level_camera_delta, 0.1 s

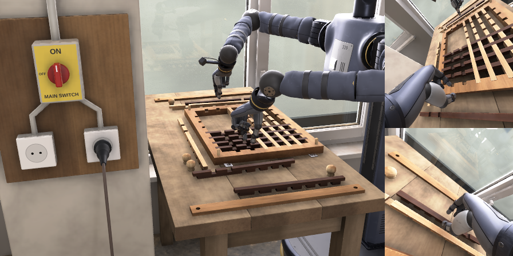R 101 541 1751, 0 100 0, -19 0 98, 10, tips 15 29 124, 15 65 126, 6 43 74, -10 40 66, -21 39 59. L 163 506 1189, 0 100 0, 56 0 -83, 10, tips 15 -29 124, 15 -65 126, 6 -43 74, -10 -41 66, -22 -39 59. Base. Camera 587, -1 37 93, 100 2 0

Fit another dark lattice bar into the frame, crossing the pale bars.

R500500500500500500501t500500500i500499500m500500500r500500500l500500499 L496507459500526500501t500499500i500501500m500500500r500500500l500500500
